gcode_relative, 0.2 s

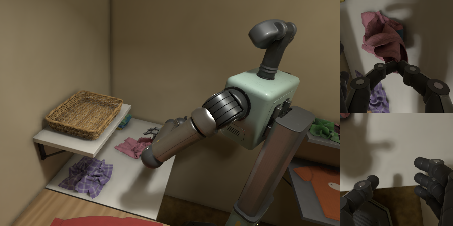R 496 -125 887, 54 34 -77, 53 -85 0, 50, tips 0 -34 145, 23 33 147, 0 33 146, -23 33 147. L 511 95 931, 56 18 -81, -77 -25 -59, 0, tips 0 9 146, 23 -78 145, 0 -4 147, -23 -78 145. Base. Camera -250 872 1833, 56 -64 -53, -69 -71 13

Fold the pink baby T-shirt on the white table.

T2 G91 G1 X-14.0 Y-5.7 Z-12.6 A0.0 B0.0 C0.0 S0.3
